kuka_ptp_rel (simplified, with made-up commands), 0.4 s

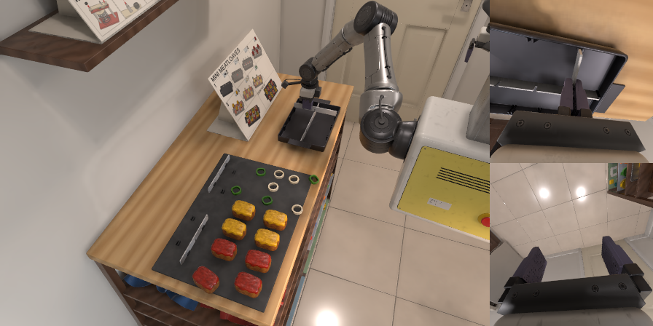R joints 104 8 -89 65 -78 98 -121, 598 5 300, 0 0 -100, 0 100 0, 94. L joints 118 16 138 97 54 38 13, 418 568 55, 0 0 -100, 100 8 0, 2. Torso joints 411. Base. Camera -783 178 992, 60 36 -72, 47 -88 -5

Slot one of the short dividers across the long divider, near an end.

R: PTP_REL {A1 -0.09, A2 0.06, A3 -0.03, A4 0.18, A5 -0.03, A6 -0.09, A7 0.11}
L: PTP_REL {A1 -1.91, A2 -0.18, A3 -0.01, A4 -0.46, A5 2.60, A6 0.12, A7 -1.66}
L: GRIP(0.0)
SET_torso({t1 1.0})
